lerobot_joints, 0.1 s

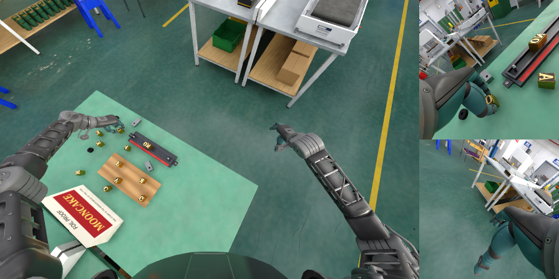R joints -4 50 -13 118 29 -63 33, 479 -330 900, 0 0 -100, 100 0 0, 96, tips 15 -12 123, 21 106 124, 4 106 125, -13 107 122. L joints 58 56 -88 42 -41 53 92, 562 522 828, -2 0 -100, -66 75 1, 11, tips 15 -26 124, 15 -62 125, 6 -43 68, -10 -40 60. Torso joints 426. Camera 216 0 1564, 36 0 -93, 0 -100 0
{"right_j1.pos": -3.9, "right_j2.pos": 50.5, "right_j3.pos": -12.6, "right_j4.pos": 117.5, "right_j5.pos": 28.6, "right_j6.pos": -62.8, "right_j7.pos": 32.6, "right_grip.pos": 100, "right_thumb_x.pos": 14.9, "right_thumb_y.pos": -12.0, "right_thumb_z.pos": 123.1, "right_index_x.pos": 21.1, "right_index_y.pos": 105.6, "right_index_z.pos": 124.2, "right_middle_x.pos": 3.9, "right_middle_y.pos": 106.3, "right_middle_z.pos": 125.3, "right_ring_x.pos": -12.5, "right_ring_y.pos": 106.7, "right_ring_z.pos": 121.6, "left_j1.pos": 58.5, "left_j2.pos": 55.7, "left_j3.pos": -87.5, "left_j4.pos": 42.2, "left_j5.pos": -41.1, "left_j6.pos": 52.6, "left_j7.pos": 91.9, "left_grip.pos": 12, "left_thumb_x.pos": 15.2, "left_thumb_y.pos": -26.4, "left_thumb_z.pos": 124.2, "left_index_x.pos": 15.5, "left_index_y.pos": -61.9, "left_index_z.pos": 125.4, "left_middle_x.pos": 6.1, "left_middle_y.pos": -43.5, "left_middle_z.pos": 67.9, "left_ring_x.pos": -9.9, "left_ring_y.pos": -40.2, "left_ring_z.pos": 59.8, "t1.pos": 425.6}

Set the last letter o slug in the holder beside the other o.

{"right_j1.pos": -3.8, "right_j2.pos": 50.4, "right_j3.pos": -12.7, "right_j4.pos": 117.5, "right_j5.pos": 28.5, "right_j6.pos": -62.8, "right_j7.pos": 32.6, "right_grip.pos": 100, "right_thumb_x.pos": 14.9, "right_thumb_y.pos": -12.0, "right_thumb_z.pos": 123.1, "right_index_x.pos": 21.1, "right_index_y.pos": 105.6, "right_index_z.pos": 124.3, "right_middle_x.pos": 3.9, "right_middle_y.pos": 106.3, "right_middle_z.pos": 125.3, "right_ring_x.pos": -12.6, "right_ring_y.pos": 106.7, "right_ring_z.pos": 121.6, "left_j1.pos": 61.2, "left_j2.pos": 59.1, "left_j3.pos": -88.4, "left_j4.pos": 47.7, "left_j5.pos": -43.2, "left_j6.pos": 52.5, "left_j7.pos": 95.6, "left_grip.pos": 0, "left_thumb_x.pos": 17.0, "left_thumb_y.pos": -43.4, "left_thumb_z.pos": 119.5, "left_index_x.pos": 18.2, "left_index_y.pos": -44.9, "left_index_z.pos": 119.6, "left_middle_x.pos": 6.1, "left_middle_y.pos": -43.5, "left_middle_z.pos": 65.3, "left_ring_x.pos": -9.9, "left_ring_y.pos": -40.6, "left_ring_z.pos": 58.1, "t1.pos": 425.8}
